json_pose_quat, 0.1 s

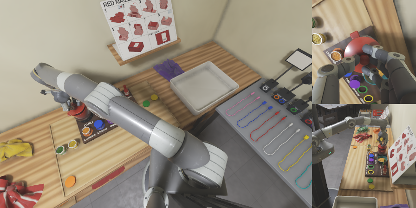R 403 711 205, -1 10 -99, 100 7 0, 20, tips 0 -21 175, 30 5 176, 0 22 179, -30 5 176. Base. Camera 7 160 922, 51 2 -86, 4 -100 0
{"arm": {"position": [0.403, 0.711, 0.205], "rotation": [0.038, -0.680, -0.731, -0.035], "gripper": 0.020, "thumb": [0.000, -0.021, 0.175], "index": [0.030, 0.005, 0.176], "middle": [0.000, 0.022, 0.179], "ring": [-0.030, 0.005, 0.176]}, "base": [0.000, 0.000, 0.000]}

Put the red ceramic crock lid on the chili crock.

{"arm": {"position": [0.403, 0.711, 0.206], "rotation": [0.038, -0.680, -0.731, -0.037], "gripper": 0.005, "thumb": [0.000, -0.015, 0.173], "middle": [0.000, 0.011, 0.175]}}
